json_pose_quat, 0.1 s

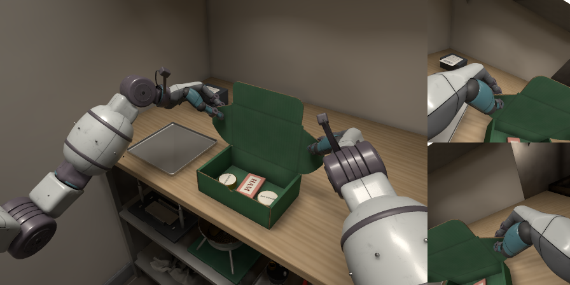R 847 -144 193, 35 74 -58, 91 -42 0, 0, tips 21 47 153, 31 64 155, 6 68 154. L 860 167 193, 29 -76 -58, -94 -35 -1, 0, tips 20 -47 153, 29 -65 153, 6 -67 155. Base. Camera 188 -345 660, 64 52 -56, 60 -80 -5
{"right": {"position": [0.847, -0.144, 0.193], "rotation": [0.245, -0.749, -0.477, -0.389], "gripper": 0.000, "thumb": [0.021, 0.047, 0.153], "index": [0.031, 0.064, 0.155], "middle": [0.006, 0.068, 0.154]}, "left": {"position": [0.860, 0.167, 0.193], "rotation": [0.260, 0.728, -0.508, 0.379], "gripper": 0.000, "thumb": [0.020, -0.047, 0.153], "index": [0.029, -0.065, 0.153], "middle": [0.006, -0.067, 0.155]}, "base": [0.000, 0.000, 0.000]}

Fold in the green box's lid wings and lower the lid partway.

{"right": {"position": [0.840, -0.136, 0.193], "rotation": [0.211, -0.788, -0.410, -0.408], "thumb": [0.022, 0.060, 0.148], "index": [0.030, 0.053, 0.151], "middle": [0.006, 0.064, 0.152]}, "left": {"position": [0.853, 0.161, 0.192], "rotation": [0.226, 0.770, -0.443, 0.400], "thumb": [0.022, -0.061, 0.149], "index": [0.029, -0.060, 0.151], "middle": [0.006, -0.059, 0.152]}}
